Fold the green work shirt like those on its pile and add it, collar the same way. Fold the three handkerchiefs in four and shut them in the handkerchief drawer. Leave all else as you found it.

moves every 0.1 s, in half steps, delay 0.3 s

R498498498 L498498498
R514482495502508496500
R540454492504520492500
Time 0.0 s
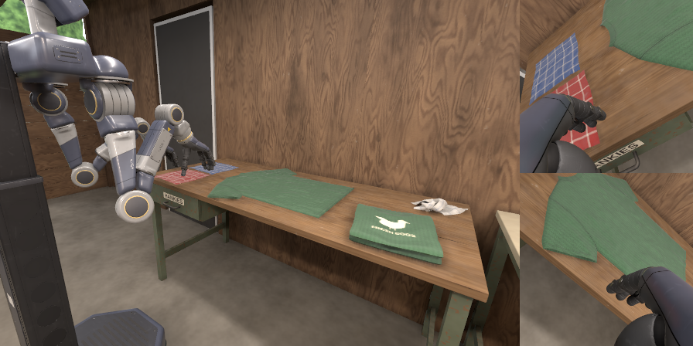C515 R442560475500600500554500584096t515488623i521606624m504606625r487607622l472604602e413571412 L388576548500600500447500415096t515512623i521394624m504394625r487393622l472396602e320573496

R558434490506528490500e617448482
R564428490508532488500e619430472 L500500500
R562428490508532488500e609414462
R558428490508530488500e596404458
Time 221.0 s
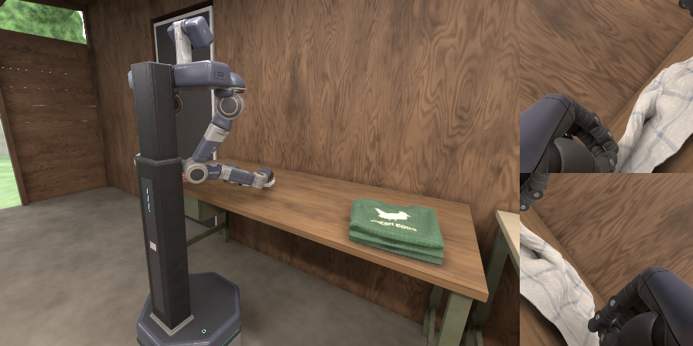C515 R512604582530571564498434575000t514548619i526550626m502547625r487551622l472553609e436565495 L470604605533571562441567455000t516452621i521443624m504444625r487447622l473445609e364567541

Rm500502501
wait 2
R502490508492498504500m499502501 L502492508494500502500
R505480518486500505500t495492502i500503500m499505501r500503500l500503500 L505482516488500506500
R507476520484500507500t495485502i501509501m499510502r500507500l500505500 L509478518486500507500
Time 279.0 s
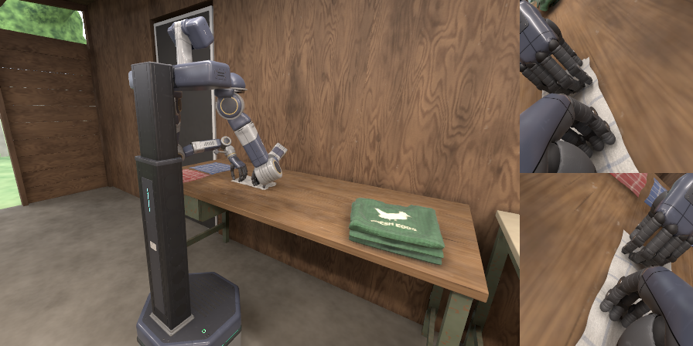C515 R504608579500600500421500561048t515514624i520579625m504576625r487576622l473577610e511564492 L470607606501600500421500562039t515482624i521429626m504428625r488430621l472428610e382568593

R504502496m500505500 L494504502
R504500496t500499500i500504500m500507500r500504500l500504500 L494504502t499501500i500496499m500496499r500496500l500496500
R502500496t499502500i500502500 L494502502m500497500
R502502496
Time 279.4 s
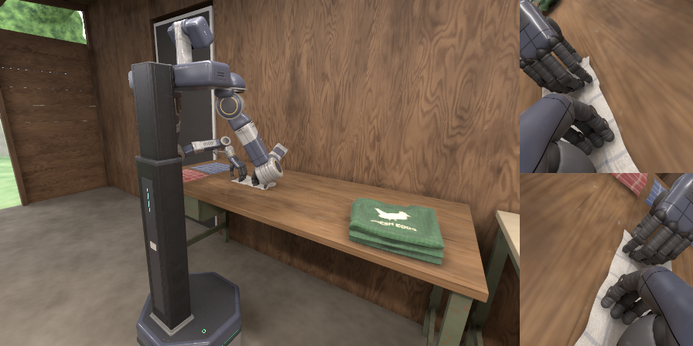C515 R505608578500600500421500561058t516509624i521584625m504580625r487579622l472581610e512564491 L469607606501600500421501562042t516481624i521425626m504424625r488426621l472424610e382568593

Ri500499500m500502501 L496502500t500501500
R500498498i500497500 L498500500m500501500
R498490498t500501500i500496500m500501501 L498492498i500501501m500501501
R498482500m500500501 L498482498m500502501
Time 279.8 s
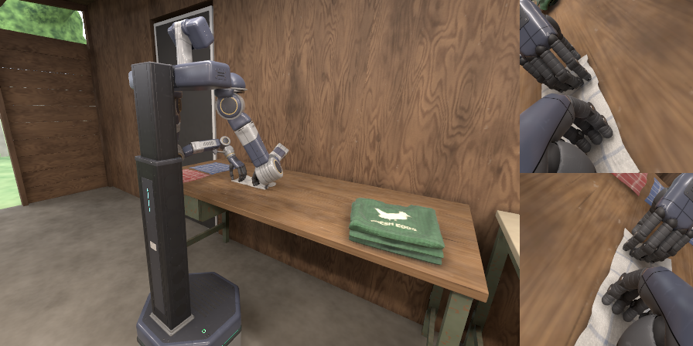C515 R506608578500600500421500561061t515510624i521587625m504585625r487582622l472585610e512564490 L468608607500600500421500562047t515482624i521421625m504421625r488423621l472421610e382568593

R498468500i500498500m500498500 L498468500i500502500m500502500
R498454498m500497499 L498456498i500502500
R498444498 L500442498
R498442498 L500440498m500501500
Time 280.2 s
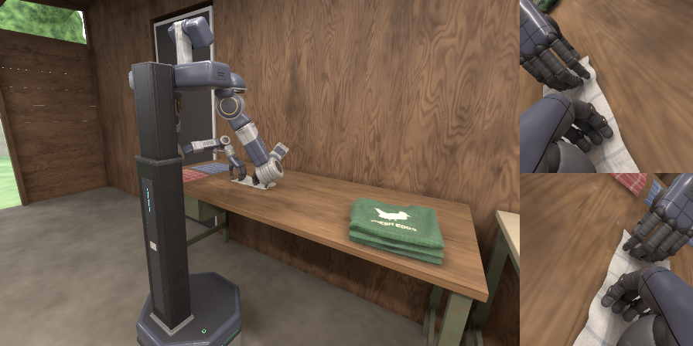C515 R506605578500600500421500561058t515511624i521584625m504585626r487582622l472585610e513563491 L468605607500600500421500562046t515483624i521422625m504422626r488423621l472421610e382567594

R500462498 L498462498
R498486498 L498488498
hold
hold
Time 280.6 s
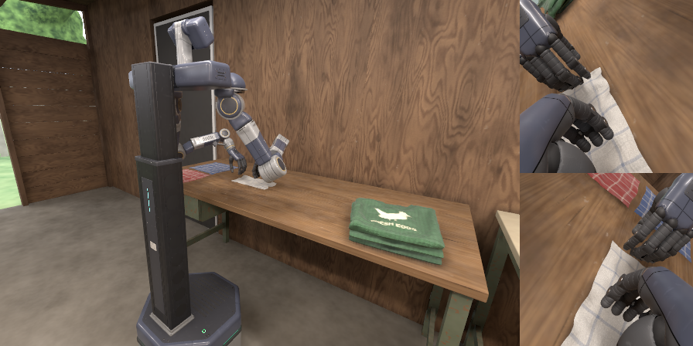C515 R506593578501600500421500561057t515511624i521583625m504583625r487582622l472585610e517561492 L468593607500600500421500562044t515483624i521424625m504423625r488423621l472421610e382565598

R509496484500512500500t500501500i500499500 L500500502500486500500
R517492471500526500500r500499500l500499500 L502502506500470500500i500499500m500499500
R519490463500530500500t500505500i500497500m500499500e470514459 L504502506500466500500
R519490463500528500500t500502500i500498500m500498500l500499500 L504502504500466500500t500501500
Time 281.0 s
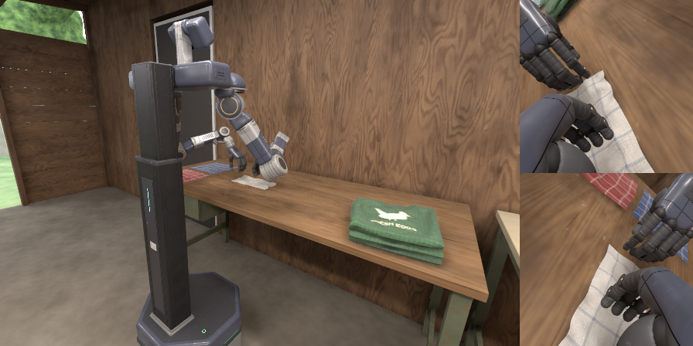C515 R506593577500600500422500562057t515511624i521583625m504583625r487582622l472585610e516562490 L468593607500600500421500561044t515483624i521424625m504424625r488423621l472421610e382566597

R521490465500528500500t500504500i500498500m500499500r500499500 L504502506500466500500e493512472
R521490465500528500500t500499500m500498500r500498500l500499500 L504502506500466498500
R521490465500528500500t500499500r500499500 L504502506500466498500
R519490465500528500500t500499500i500499500m500498500r500499500l500499500 L502502506502466500500r500499500l500499500
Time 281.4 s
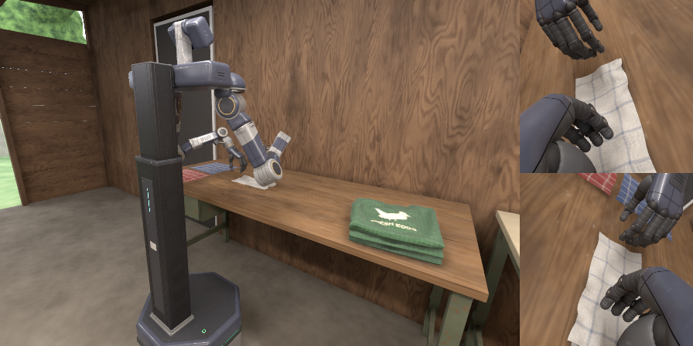C515 R510591570500600500437500578052t515514624i521580625m504582625r487582622l472583610e507565482 L469594608500600500408500538046t515483624i521423625m504423625r488423621l472421610e381569590

R519490465498528500500t500504500i500498500m500500501r500499500 L502502506502466500500
R519490465498528500500t500501500i500499500m500498500l500499500 L504502506500466500500t500501500i500499500m500499500
R519490465500528500500t500504500i500498500m500499500r500499500 L504502506500466500500
R519492465500528500500t500499500i500500501r500498500l500498500 L502504506500466500500
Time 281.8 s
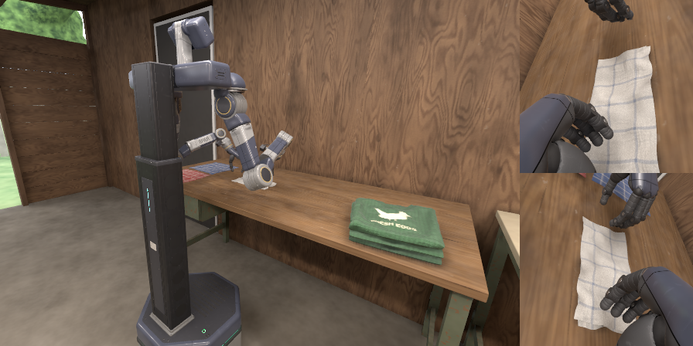C515 R516588561500600500458500591050t515515624i521579625m504580625r487580622l472582610e497568477 L470594610500600500400500509046t515484624i521423625m504423625r487422621l472420610e381572582

R521490465500528500500t500499500i500499500m500499500 L502502506500466500500
R519490463500526500500t500499500m500499500e464506499 L504502506500468500500r500499500l500499500
R519490465498526500500t500505500i500497500m500499500e462508507 L504502506502468500500
R521490465498528498500t500501500i500499500m500498500r500499500l500499500e448516542 L502502506502466500500
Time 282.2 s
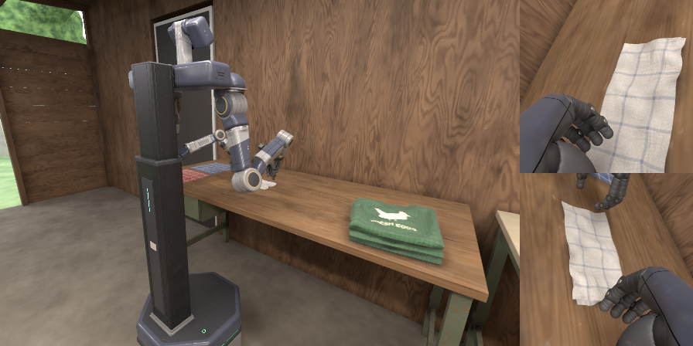C515 R521586553500600501479499598047t515516624i521578626m504579625r487578622l472580610e487571477 L471595612500600500401500483047t515484624i521422625m504422625r487422621l472420610e383573576

R521490465500528498500t500504500i500498500e435520576 L504502506500466500500
R519490465500528500500t500499500i500499500m500501500r500498500l500498500e445514576 L504504506500466500500t500501500i500499500m500499500
R517492465498528500500m500499500r500499500 L502502508500466500500
R517492465498528500500t500499500m500499500r500499500 L502502506500466500500r500499500l501499500
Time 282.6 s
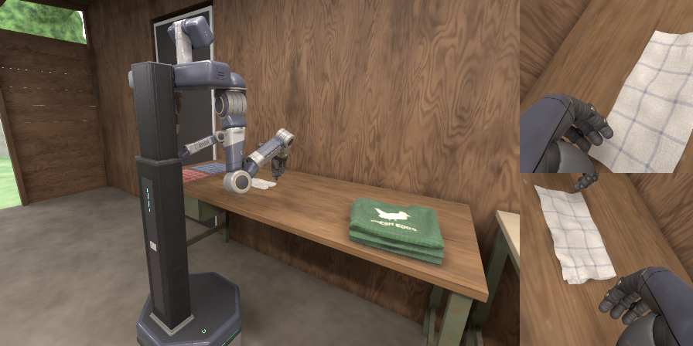C515 R525584547501600500498500600043t515518624i521576625m504577625r487578622l472579610e475574486 L472596613500600500408500461048t515484624i521422625m504422625r487421621l472419610e384574572

R521490463500528500500t500505500i500498500m500498500r500499500 L504502504502466500500
R521490463500528500500t500501500i500499500m500498500l500499500 L504502504502466500500i500499500
R519490465500528500500t500504500i500498500r500499500 L504502506500466500500
R517490469500526500500t500499500i500501500 L502502506500468500500
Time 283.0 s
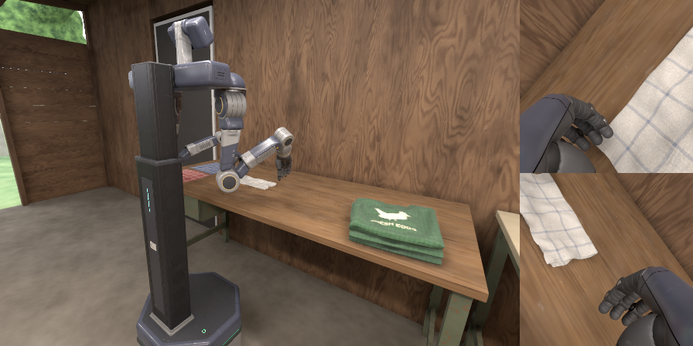C515 R530583539500600500519500598042t515518624i521575625m504576625r487576622l472578610e468575495 L473596615500600500421500439049t515485624i521421625m504421625r487421621l472419610e385574572

R511494480498516500500i500501500 L500502502500482500500
R502498492t500498500 L500500500500494500500
hold
hold
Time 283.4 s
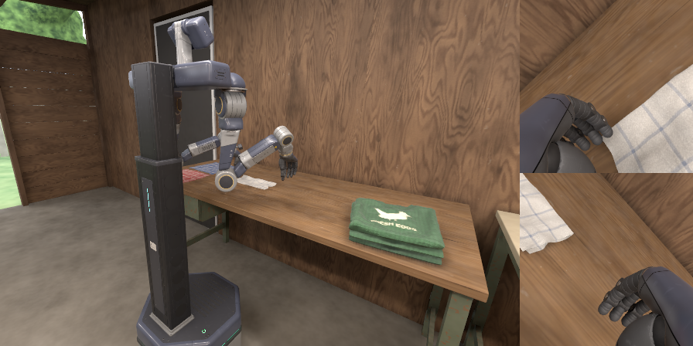C515 R534581532500600500539500592038t515521624i521574625m504574625r487575622l472577610e467575497 L474597616500600500438500422049t515485624i521421625m504421625r487420621l473418610e387574575

L498514500
L496528500
L496534502
L496532502
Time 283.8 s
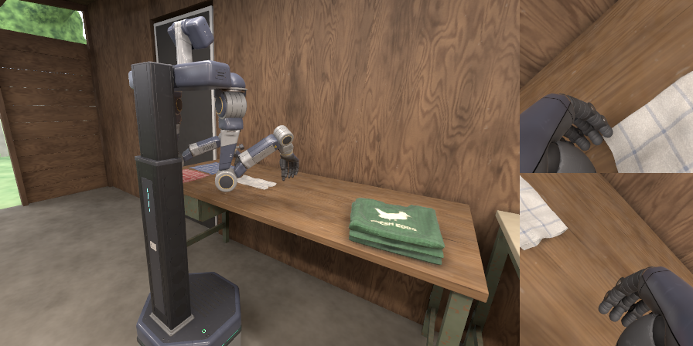C515 R534581531500600500539500592040t515519624i521574625m504574625r487575622l472577610e467575497 L474597617500600500439500421049t515485624i521421625m504421625r487420621l473418610e387574575

L498528500
L498522498
L498516500
L498512500
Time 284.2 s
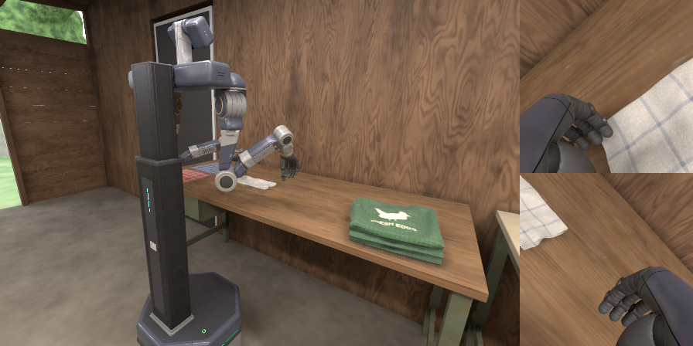C515 R534581531500600500539500592040t515519624i521574625m504574625r487575622l472577610e468575497 L474605617500600500438500421050t515485624i521421625m504421625r487420621l473418610e386575570

hold
L498506498
Lm500499500
Lt501500500
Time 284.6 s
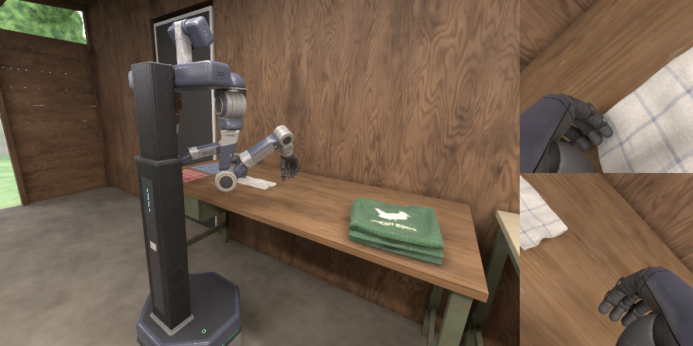C515 R534581531500600500539500592040t515519624i521574625m504574625r487575622l472577610e467575497 L474607617500600501438501421050t515486624i521421625m504421625r487420621l473418610e386575568

Lt501499500r500503500l500502500
Lt501494500i500503500m500501500r500506500l500506500
hold
hold
Lt500495500i500503500m500501500r500502500l500502500
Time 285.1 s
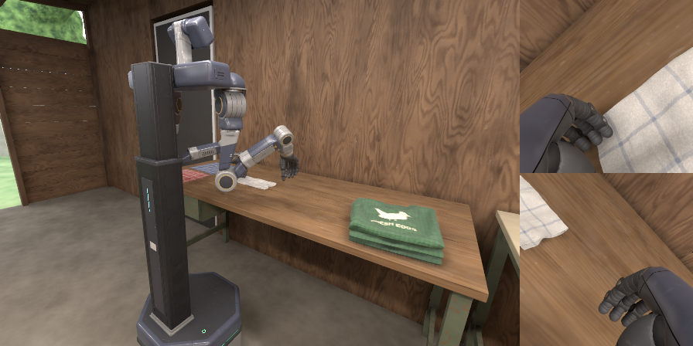C515 R534581531500600500539500592040t515519624i521574625m504574625r487575622l472577610e468575497 L474607617500600501438500421048t515484624i521422625m504422625r487425621l473422610e386575569

Lt500495500m500502500
Li500503500l500502500
Lt501495499m500502500r500502500
Li500503499m500502500l500502500
Lt501496500i500503500r500502500
Lt500497500i500503500m500502500l500502500
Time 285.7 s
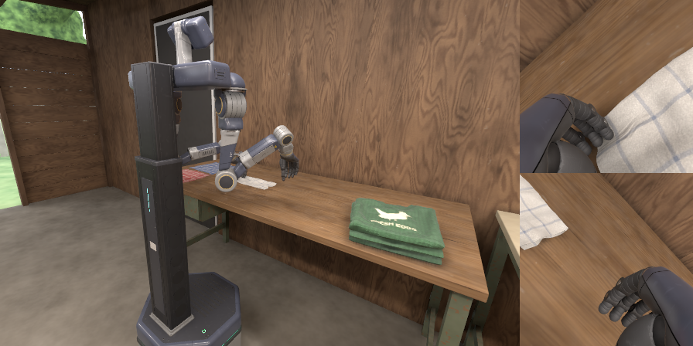C515 R534581531500600500539500592040t515519624i521574625m504574625r487575622l472577610e468575497 L474607617500600500438500421040t515479624i521425625m504424625r487428621l473426610e386575569

Lr500501500
Lt500497500i500503500m500502500r500502500l500502500
Lt500497500
Li500503500r500502500l500502500
Lt500497500i500503500m500502501
Lr500502500l500502500
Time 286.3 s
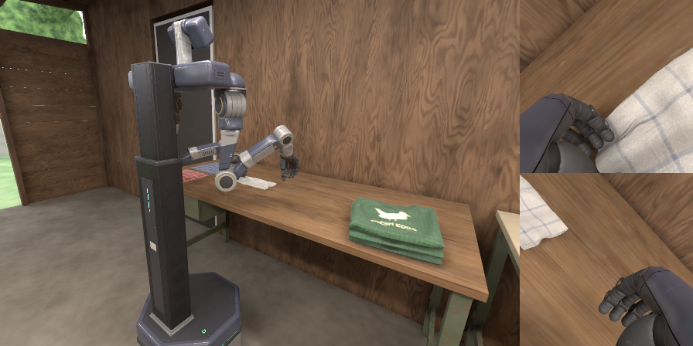C515 R534581531500600500539500592040t515519624i521574625m504574625r487575622l472577610e468575497 L474607617500600501438501421033t515475624i521428625m504428625r488432621l473430610e386575569

Lt500497500i500503500m500502500
Lt500497500i500503500m500502500r500502500l500502500
Lt500497500r500502500
Lt501497500i500503500m500502500r500502500l500502500
Lt501497500i500503500m500502500r500502500l500502500
Li500503500r500502500l500502500
Lt500497499i500504499m500502500r500502500l500502500
Lt500497499m500502500r500502500l500502500
hold
